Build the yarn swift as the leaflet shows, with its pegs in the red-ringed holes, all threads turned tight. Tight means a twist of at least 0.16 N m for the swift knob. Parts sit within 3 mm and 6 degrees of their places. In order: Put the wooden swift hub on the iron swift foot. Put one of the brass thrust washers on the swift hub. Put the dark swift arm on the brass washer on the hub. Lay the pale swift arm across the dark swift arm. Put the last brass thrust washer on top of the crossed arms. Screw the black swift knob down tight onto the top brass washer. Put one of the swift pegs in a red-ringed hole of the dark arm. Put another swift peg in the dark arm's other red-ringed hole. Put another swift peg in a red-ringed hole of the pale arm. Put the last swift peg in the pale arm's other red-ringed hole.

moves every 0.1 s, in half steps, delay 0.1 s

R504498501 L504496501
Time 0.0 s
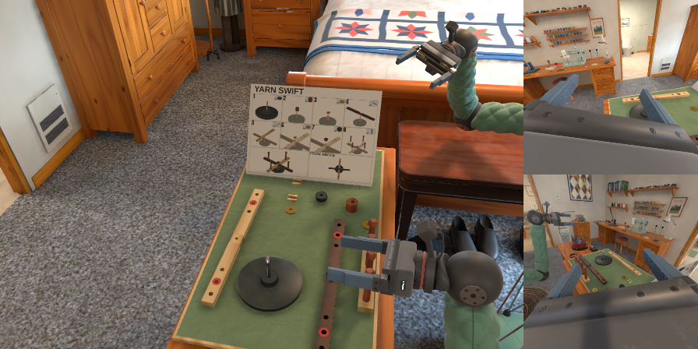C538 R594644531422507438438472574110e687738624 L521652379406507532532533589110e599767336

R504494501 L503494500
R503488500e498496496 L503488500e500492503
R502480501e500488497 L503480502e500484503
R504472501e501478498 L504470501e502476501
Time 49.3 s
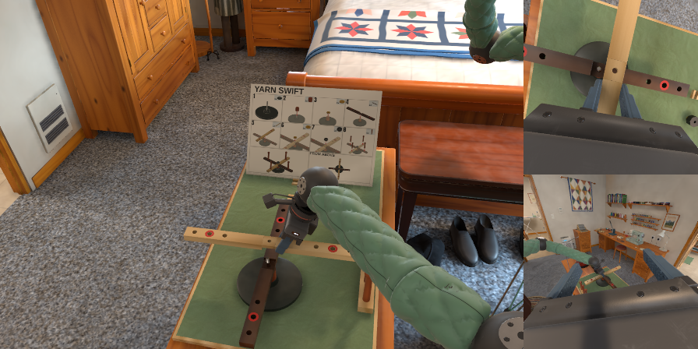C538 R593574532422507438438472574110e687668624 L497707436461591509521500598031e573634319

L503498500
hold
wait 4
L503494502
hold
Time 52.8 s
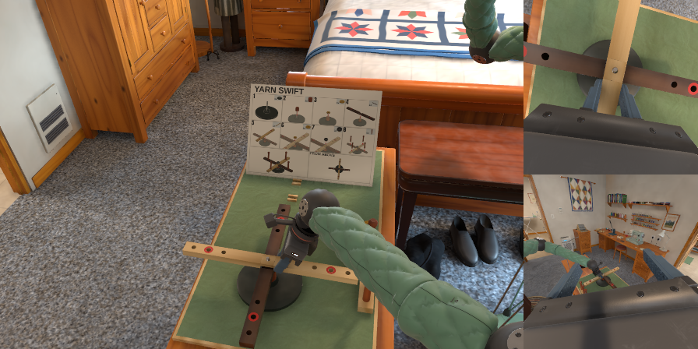C538 R593574531422507438438472574110e687668624 L495717429458590508523502597031e576635316

L504508501e490504513
hold
L504498501
hold
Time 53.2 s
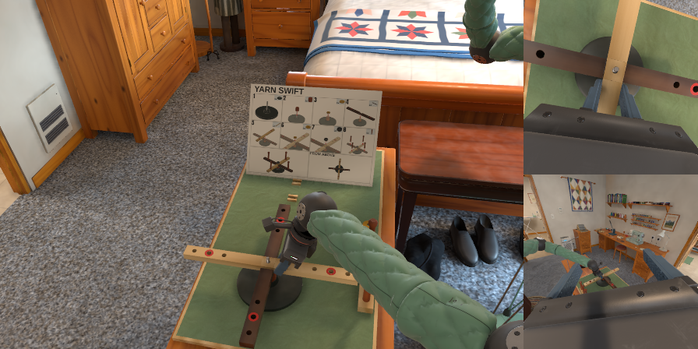C538 R593574531422507438438472574110e687668624 L495719429460591509522500597031e576635316

hold
L503502500
L501506498498500499515
L501504498
L502498501500500500500
hold
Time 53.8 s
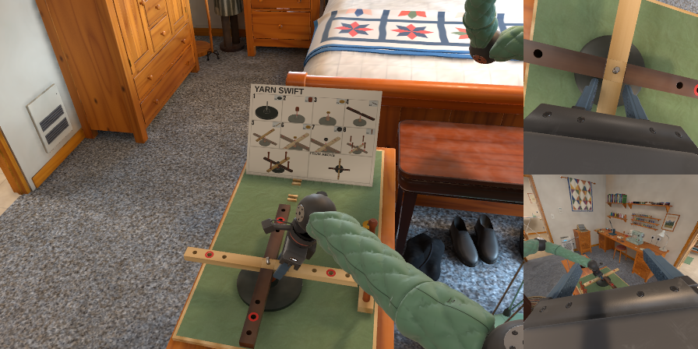C538 R593574532422507438438472574110e687668624 L495720429460591509522500597046e576635317

hold
L503496500
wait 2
L504480501
L509464504500502500500
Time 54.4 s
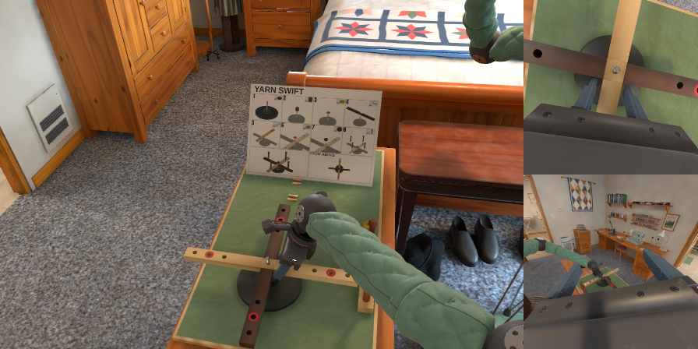C538 R593574531422507438438472574110e687668624 L495720429460591509522500597046e576635317

L530458523500504500500
L557466543498506499500
L577478558498508499500
L585488564500508497500
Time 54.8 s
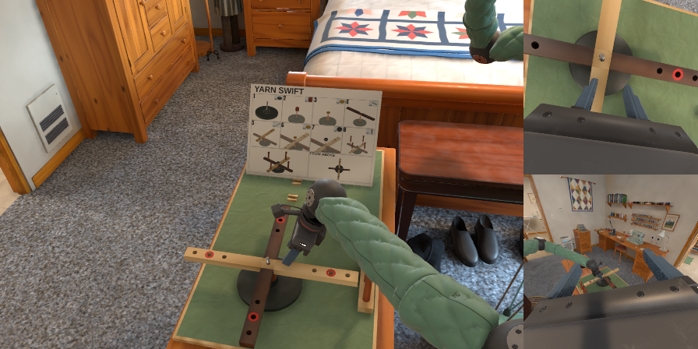C538 R594574531422507438438472574110e687668624 L503713436461592510526501597046e575634317

L588494566500508497500e477522533
L588498566498508499500e474522538
L585500564498508499500
L588502566500508497500
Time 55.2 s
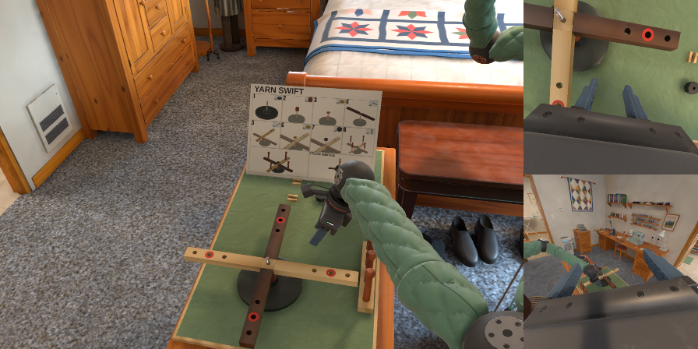C538 R593574532422507438438472574110e687668624 L522712450463592512532501595046e572637322

L588506566500508497500
L586508565500508497500
L586514565500508497500e473538559
L586520565500508497500
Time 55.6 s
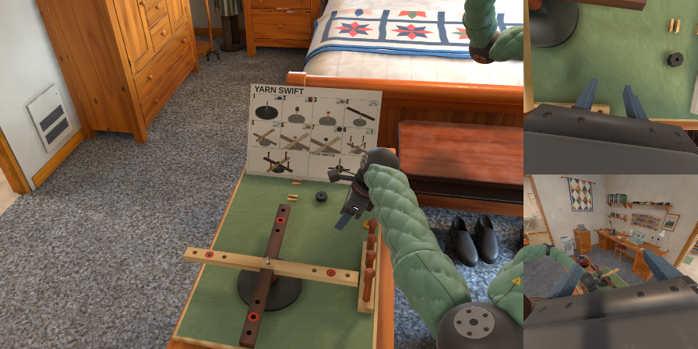C538 R593574531422507438438472574110e687668624 L540714464465593514537500593046e567645331

L583528563498510499500
L578540556498510499500
L562548544
L541548531501504498500e494538541
